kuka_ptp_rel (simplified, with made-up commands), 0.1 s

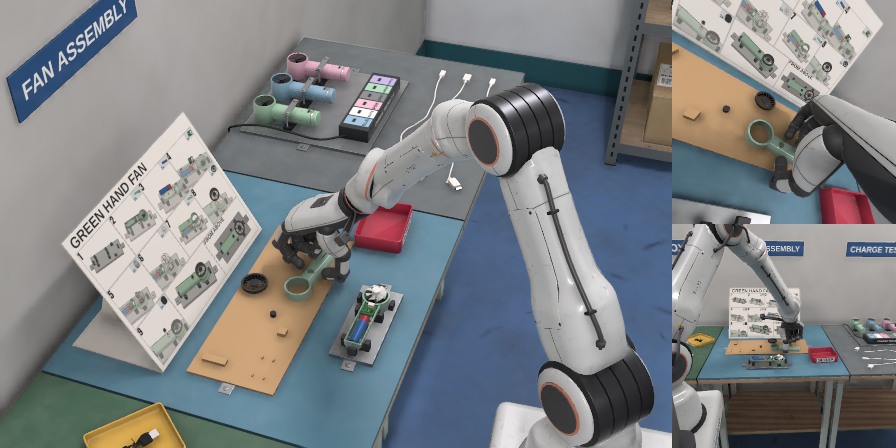R joints 45 30 107 56 23 -91, 563 -379 807, 0 0 -100, 97 -25 0, 21, tips 23 37 155, 24 97 156, 9 62 105, -14 57 93, -30 56 84. Torso joints 467. Base. Camera 152 858 2018, 22 -73 -64, -96 -26 -2

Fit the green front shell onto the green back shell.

PTP_REL {A1 0.01, A2 0.01, A3 0.01, A4 0.04, A5 0.00, A6 -0.05}
GRIP(20.2)
SET_thumb({thumb_x 0.4, thumb_y 1.7, thumb_z 0.8})
SET_index({index_x 0.1, index_y -1.1, index_z 0.6})
